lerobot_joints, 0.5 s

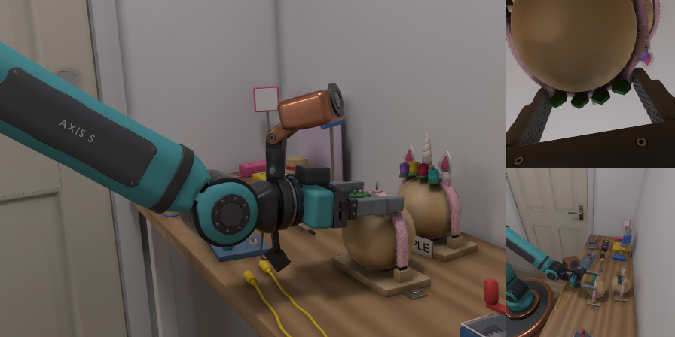R joints 9 -13 139 -3 -31 2, 659 -83 116, 99 -12 -10, 12 99 -1, 84. Base. Camera 130 -716 352, 47 85 -23, 87 -49 -6
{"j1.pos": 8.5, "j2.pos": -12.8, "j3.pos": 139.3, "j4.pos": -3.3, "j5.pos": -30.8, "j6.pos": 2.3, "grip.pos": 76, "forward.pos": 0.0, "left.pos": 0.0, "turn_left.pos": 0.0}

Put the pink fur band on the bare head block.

{"j1.pos": 8.6, "j2.pos": -12.7, "j3.pos": 139.3, "j4.pos": -3.6, "j5.pos": -30.9, "j6.pos": 2.6, "grip.pos": 93, "forward.pos": 0.0, "left.pos": -0.1, "turn_left.pos": 0.0}
